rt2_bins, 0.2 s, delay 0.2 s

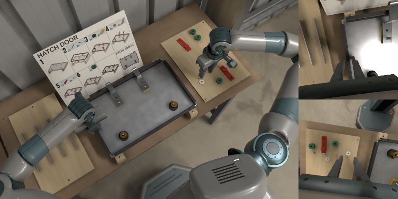R 474 -359 100, 0 0 -100, 0 100 0, 40. L 519 188 60, 0 0 -100, 0 -100 0, 26. Base. Camera 138 155 1169, 31 -20 -93, -53 -85 0

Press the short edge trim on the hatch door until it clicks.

0 128 128 128 128 128 128 175 128 128 131 128 128 128 255 128 128 128
